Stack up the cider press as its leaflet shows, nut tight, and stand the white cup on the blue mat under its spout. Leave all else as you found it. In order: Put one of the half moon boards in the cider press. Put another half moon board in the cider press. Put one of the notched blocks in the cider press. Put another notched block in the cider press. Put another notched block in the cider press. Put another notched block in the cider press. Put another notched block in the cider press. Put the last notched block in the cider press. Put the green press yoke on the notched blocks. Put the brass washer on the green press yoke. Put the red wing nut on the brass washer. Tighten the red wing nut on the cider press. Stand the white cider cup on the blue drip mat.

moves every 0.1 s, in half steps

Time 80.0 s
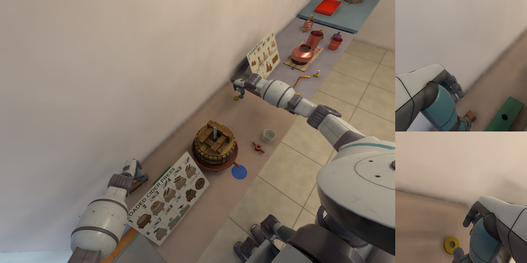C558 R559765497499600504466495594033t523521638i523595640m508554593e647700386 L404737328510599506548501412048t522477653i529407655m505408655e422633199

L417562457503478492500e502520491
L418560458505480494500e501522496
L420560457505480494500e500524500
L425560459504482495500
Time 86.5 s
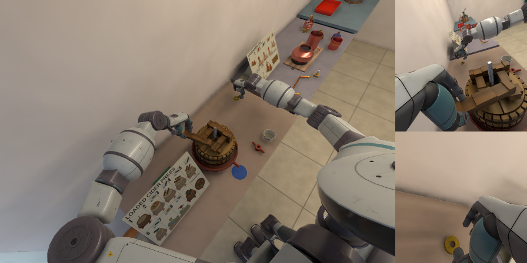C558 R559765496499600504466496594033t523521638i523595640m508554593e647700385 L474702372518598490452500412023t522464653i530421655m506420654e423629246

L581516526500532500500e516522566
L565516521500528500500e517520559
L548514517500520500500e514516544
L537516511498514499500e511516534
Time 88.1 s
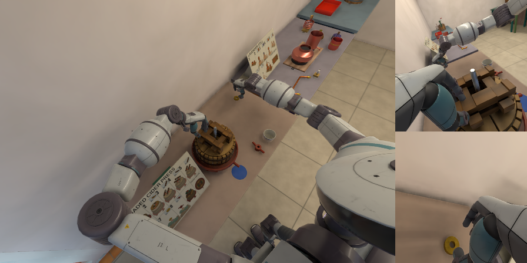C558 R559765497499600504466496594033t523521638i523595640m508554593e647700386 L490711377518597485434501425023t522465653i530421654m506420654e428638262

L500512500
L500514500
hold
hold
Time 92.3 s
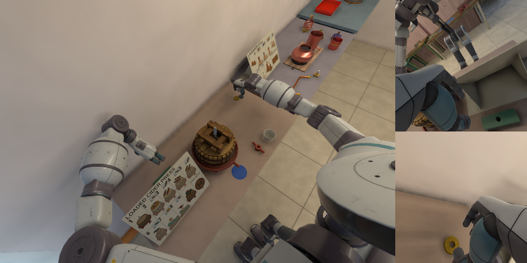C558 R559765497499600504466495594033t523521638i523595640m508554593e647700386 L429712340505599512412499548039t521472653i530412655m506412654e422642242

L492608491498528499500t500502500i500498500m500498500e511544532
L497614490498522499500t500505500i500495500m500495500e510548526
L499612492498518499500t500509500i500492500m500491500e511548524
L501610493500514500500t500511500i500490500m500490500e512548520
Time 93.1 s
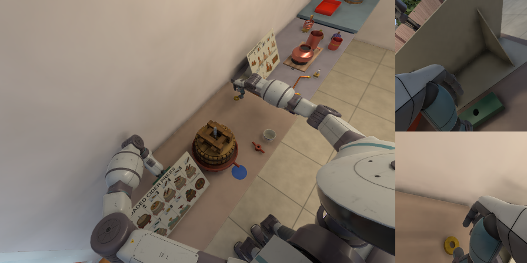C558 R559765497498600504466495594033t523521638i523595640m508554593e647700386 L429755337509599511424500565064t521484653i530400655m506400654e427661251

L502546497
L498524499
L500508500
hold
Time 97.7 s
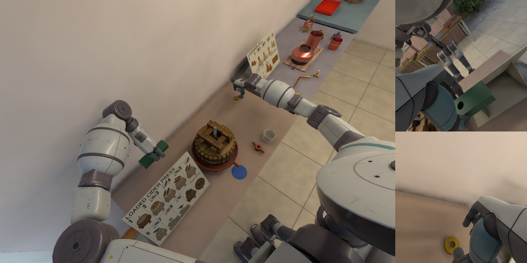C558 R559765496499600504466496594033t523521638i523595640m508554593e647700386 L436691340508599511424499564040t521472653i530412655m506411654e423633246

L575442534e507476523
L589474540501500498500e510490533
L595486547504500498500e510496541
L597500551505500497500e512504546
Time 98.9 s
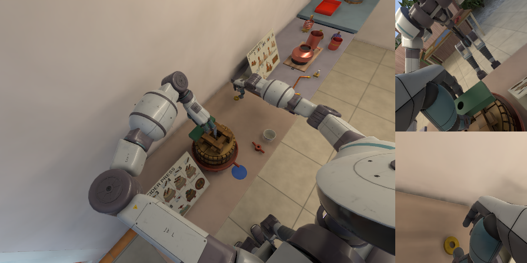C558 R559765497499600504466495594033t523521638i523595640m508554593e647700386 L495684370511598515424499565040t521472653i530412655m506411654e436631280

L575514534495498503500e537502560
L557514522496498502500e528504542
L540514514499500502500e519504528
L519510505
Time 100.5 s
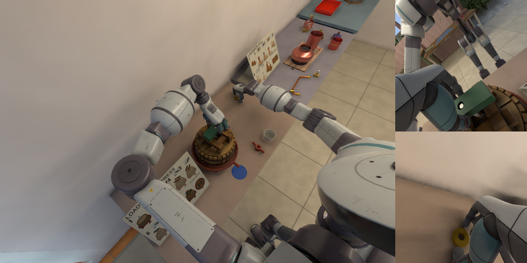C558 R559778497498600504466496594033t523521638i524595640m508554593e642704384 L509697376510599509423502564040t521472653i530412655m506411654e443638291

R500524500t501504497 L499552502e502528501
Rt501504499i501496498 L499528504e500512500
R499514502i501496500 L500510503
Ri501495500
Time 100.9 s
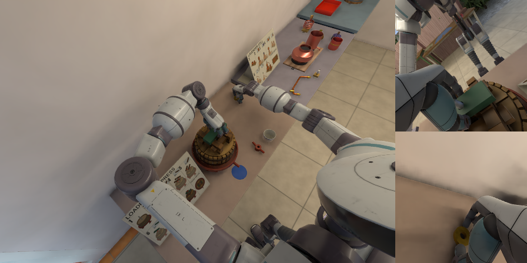C558 R559780497499600504466496594025t524526632i525589635m508554593e642705384 L510706376511599509423502564040t522472653i530412655m506412654e444641291

Rt501503501i500499500
Rt501503500i500497499m500500499
R502514501t501510498i501490496m500500496
Rt502517496i503483494
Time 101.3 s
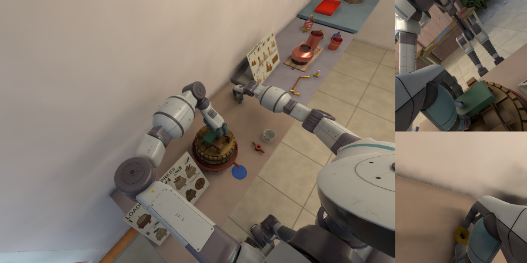C558 R559780496498600504466496594022t524528632i525587634m509554592e642705384 L510706375510599510423502564040t522472653i530412655m506412654e444641291

Rt502518495i503482493m500500496
Rt502520495i503482493m500500496
Ri503482493m500500496
Rm500500496 L498502506
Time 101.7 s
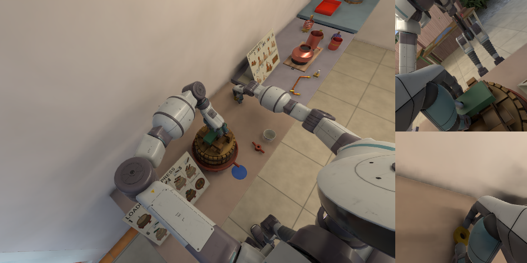C558 R559780496498600504466496594021t524529632i525586634m509555586e642705384 L510706375510599510423502564040t522472653i530412655m506412654e444641291

Rm500500496
hold
Ri503481493m500500496 L499502504
hold
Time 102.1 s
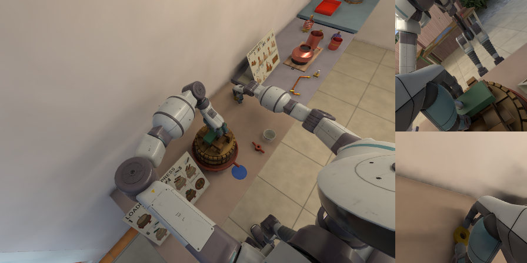C558 R559780496498600504466496594021t524529632i525587634m509555583e642705384 L509706376510599510423502564040t522472653i530412655m506412654e444642291

hold
R500502503m500501498 Lt502483496i499511497m500506498
R500492500 Lt501500500i500501500m500501500
R498480496 Lt500501500i500499500m500499500
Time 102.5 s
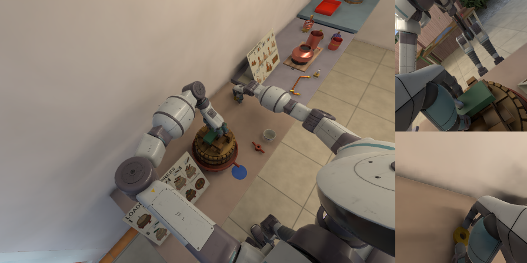C558 R559779496499600504466496594021t524529633i525586635m509555579e642705384 L509706376510599510423502564041t522473653i530411655m506411654e444642291

R493466487502496501500 L500498500
R486452466500492500500t501521492i503480492 L495482496t499500500i500500499m500499500
R479444445500490500500 L490466490t500501500i500499500m500499500
R473436430499490502500 L474460474501500498500t500505500i500496500m500495500e478478470
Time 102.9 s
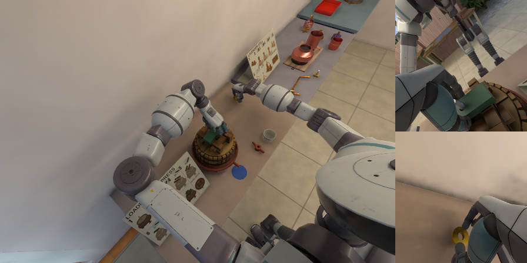C558 R556770490498600505462495592020t525530634i525585635m509556579e649703383 L508702376510599510423502564045t522474653i530409654m506409655e443640290

R469432420499488502500 L458466456504502498500t500508500i500492500m500492500e466480450
R467432415497486500500 L440472440505502497500t500508500e454486426
R466432414497486500500 L431478430505502497500i500496500e452494413
R466434411497488500500 L425484428505500497500t500502500e452496409
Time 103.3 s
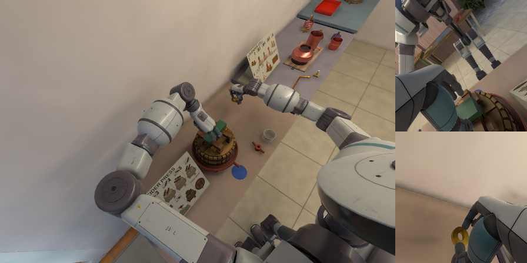C558 R551758475497600504455495589020t525530634i525585636m509556579e658701381 L499696366512598513424501565059t522482653i530402654m506402655e434637276

R466434411497488500500e526480503 L423490429502500497500e458498411
R467434413496488499500 L422490431500502500500e466496417
R467432415497488498500 L420490434e473490425
R466436411497488498500 L419496435493502505500e478490434
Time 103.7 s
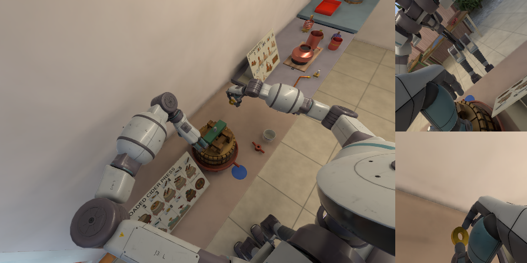C558 R543742455497600504447495585020t525530634i525585636m509556579e663697382 L480693350513598515424500565061t522483653i530401655m506401655e426636257

R464434413498488499500 L416496439491502508500e484488444
R466432414498488499500 L415496443488502511500e489486453
R466434414497488498500 L414498444488500511500e491484457
R466434414497488498500 L417496444487500510500e491486457
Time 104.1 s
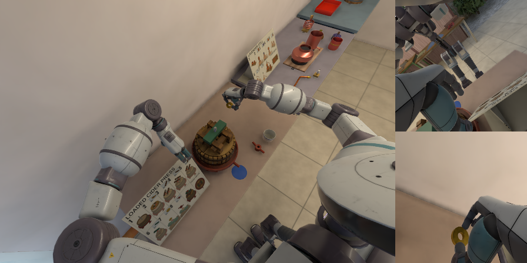C558 R536730439497600504441496580020t525530634i525585636m509556579e662695383 L464693338508599510425499566061t522483653i530401655m506401655e423633245

R464436413497488498500 L418496445488498508500e491488460
R464432413498490499500 L425492450491498508500e493490461
R464430413498490499500 L437490457492496507500e496490466
R464432413497490498500 L453494466493496505500
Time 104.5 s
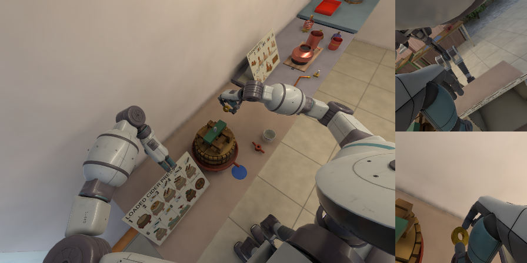C558 R528714418498600503434496575020t525530634i525585636m509556579e657695386 L446691326502600503424500565061t522483653i530401655m506401655e421631236

R464434413497490498500 L466496475493498505500
R464438413497490500500 L482500488
R462438413497490500500 L494500498
R460444409498490499500
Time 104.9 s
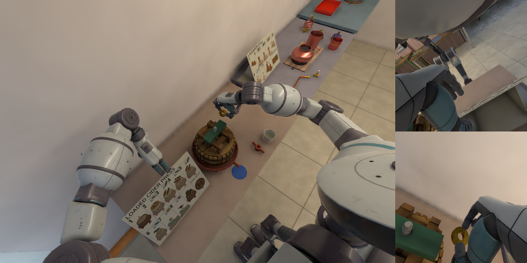C558 R520701400498600502429497570020t525530634i525585636m509556579e645695389 L441691322500600500423500564061t522483653i530401655m506401655e421631234

R461454408498490499500t500521490
R462472413498490499500
R464488423498492499500
R472502439e452510500
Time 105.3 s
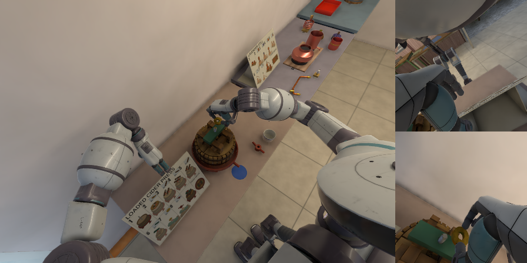C558 R512694382499600502424498566020t524530634i525585636m509556579e630697390 L441691322500600500423500564061t522483653i530401655m506401655e421631234

R480508458498498499500
R489508478
hold
hold
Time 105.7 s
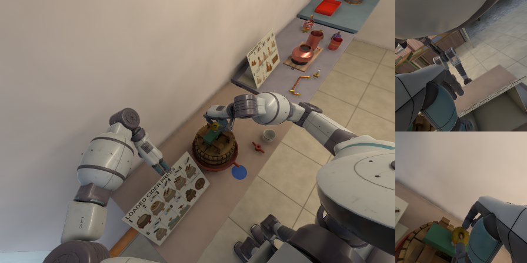C558 R509696376499600501424499565020t524530634i525585636m509556579e626698390 L441691322500600500423500564061t522483653i530401655m506401655e421631234

hold
hold
hold
L500500497
hold
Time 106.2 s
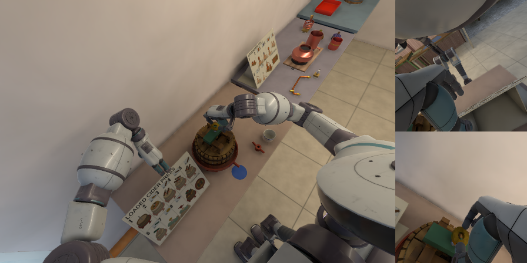C558 R509696376499600501424499565020t524530634i525585636m509556579e626698390 L441691322500600500423500564061t522483653i530401655m506401655e421631234

hold
hold
R499508504
R498514509500498497500
R498516506
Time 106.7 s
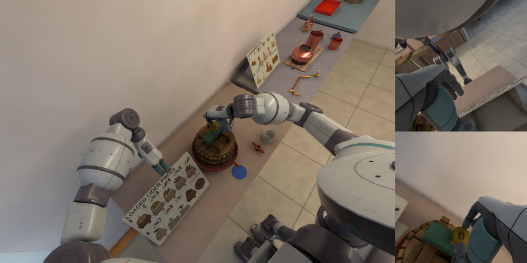C558 R509697377500600501424499564020t524530634i525585636m509556579e626698390 L441691322500600500423500564061t522483653i530401655m506401655e421631234

R499514502
R500514500
R499518502
R499526502
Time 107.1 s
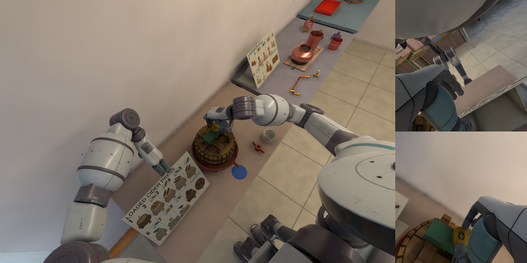C558 R509701377501600501423500564020t524530634i525585636m509556579e627700389 L442691322500600500423500564061t522483653i530401655m506401655e421631234

R499530502
R499530502
R499526502
R499514502
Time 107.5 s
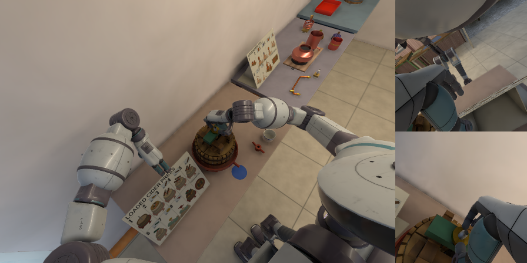C558 R509706377500600501423500564020t524530633i525585636m509556579e630702387 L442690322500600500423500564061t522483653i530401655m506401655e421631234

hold
R498508503
L499500502
Rt500516494i503485493
Rt500505498i501494498
Rt500499500i500500501
Ri500501500
Rt500499500
Rt500499500i500502500
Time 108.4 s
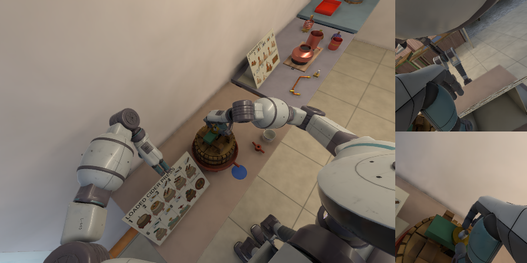C558 R509706377500600501423500564022t524529632i525587636m509556579e630702387 L442691322500600500423500564061t522483653i530401655m506401655e421631234

Rt500496501i499503500
Rt499492504i499508500m500499504
Rt501487510i498510505m500500507
Rt496491510i498507507m500500507
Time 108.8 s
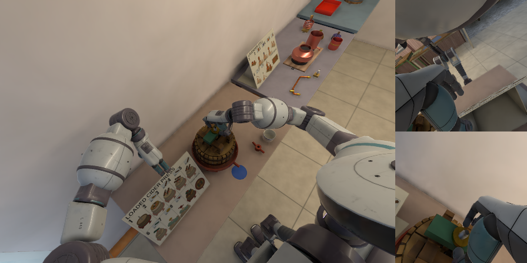C558 R509707378500600501423500564037t524518640i523596639m509555584e630702387 L441691322500600500423500564061t522483653i530401655m506401655e421631234

Rt498498504m500500508
Rt498502500i500500502m500500507
Rm500499506
Rt501501500
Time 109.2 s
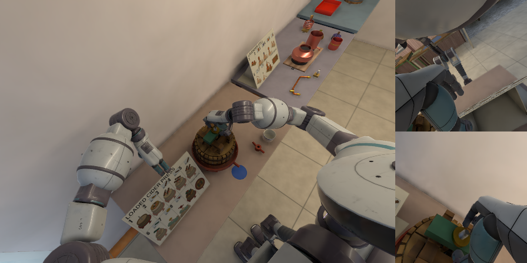C558 R509707377500600501423500564037t522519642i523597643m509554592e630702387 L441690322500600500423500564061t522483653i530401655m506401655e421631234

R500498500t501500500
R500482500
R501464498
R501448498500498500500
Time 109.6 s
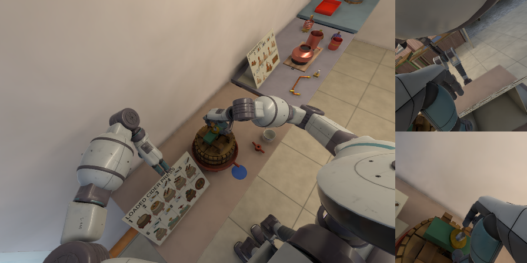C558 R509702377500600501423500564036t522519642i523597643m509554593e629701388 L441690322500600500423500564061t522483653i530401655m506401655e421631234

R506442499500496500500
R510446500500494500500
R518460499498490499500e510474516
R528480500498486499500
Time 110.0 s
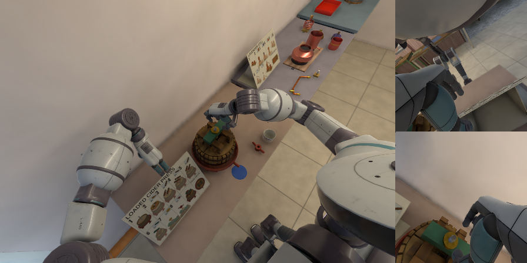C558 R512692377500600501420500559036t522519642i523597643m509554593e627696391 L441691322500600500423500564061t522483653i530401655m506401655e421631234

R536496503500484500500
R538508504500486500500
R531512506499490502500
R516510505
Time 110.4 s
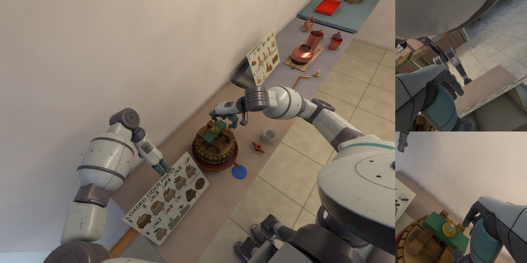C558 R519693378500600501415499552036t522519642i523597643m509554593e638694391 L442690322500600500423500564061t522483653i530401655m506401655e421631234

hold
hold
hold
hold
Ri500501501m500500501
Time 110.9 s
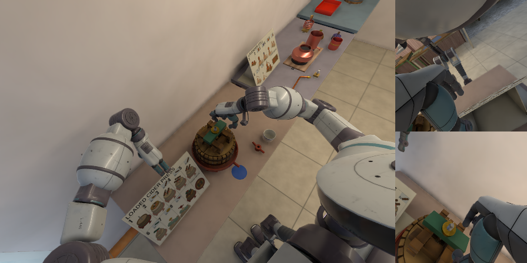C558 R519693378500600500415500552036t522519642i523597643m509554593e640694391 L441691322500600500423500564061t522483653i530401655m506401655e421631234

Rt501493506i500509507m499502514
Rt502483510i503520511m498514538
Rt499474510i504523509m497548556
Rt497476505i506518504m498571545
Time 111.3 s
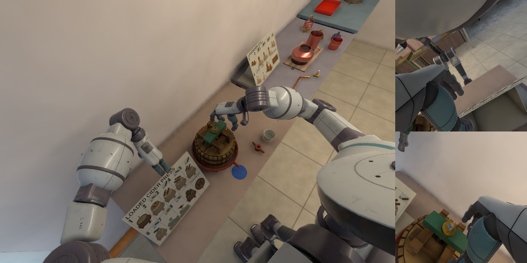C558 R519693378500600500415500552084t523497653i526621654m506582645e640694391 L441691322500600500423500564061t522483653i530401655m506401655e421631234

Rt501485500m499561521
Rt500493499i503506499m500528502
Rt500497499m500511499
hold
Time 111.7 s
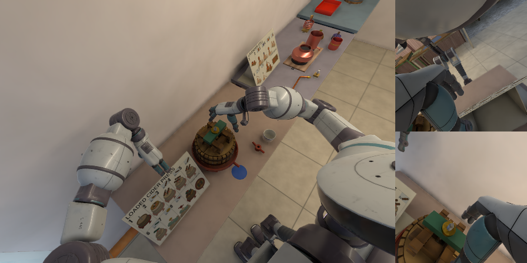C558 R519693378500600500415500552119t522486652i530629654m505627654e640694391 L441691322500600500423500564061t522483653i530401655m506401655e421631234

hold
hold
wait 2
R512494502500494500500t499509502i500497501m500496500
R524488501501492498500t499512501i500493501m500493500
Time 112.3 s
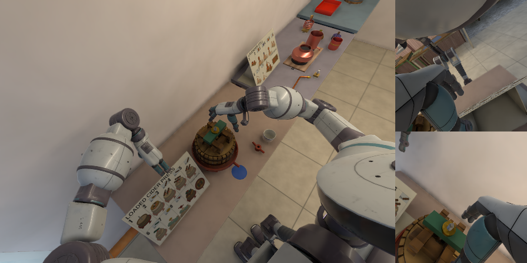C558 R520693378500600500414500551119t522488652i530629654m505630654e641694391 L441691322500600500423500564061t522483653i530401655m506401655e421631234

R546490503501492498500t500514501i500490501m500490500
R563498504501492498500t500512500i500490500m500489500
R579512507501490498500t500511500i500491500m500489500
R591526508500486497500t500511500i500490500m500489500
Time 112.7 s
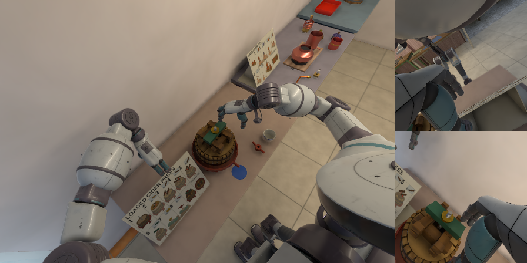C558 R532693379501600502411500545091t521505653i530616655m505616654e656689389 L441691322500600500423500564061t522483653i530401655m506401655e421631234

R592544509498480499500t500511500i500490500m500489500
R585558509497474500500t500511500i500489500m500489500
R578572508494470501500t500504500i500490500m500489500
R571578510494468501500t500502500i500496500m500495500
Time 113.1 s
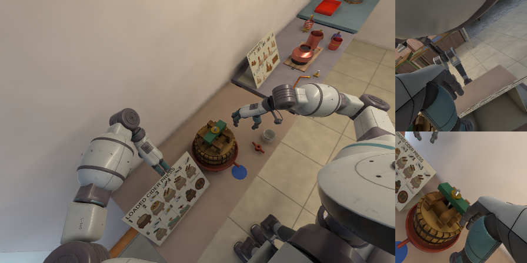C558 R549702381501600501405501531068t521516653i530604655m505604654e686677380 L442691322500600500423500564061t522483653i530401655m506401655e421631234

R567582509496466502500t500502500i500496500m500495500
R565584508497464500500i500496500
R565584508497464500500t500506500i500494500
R566584507499466502500t500499500i500499500
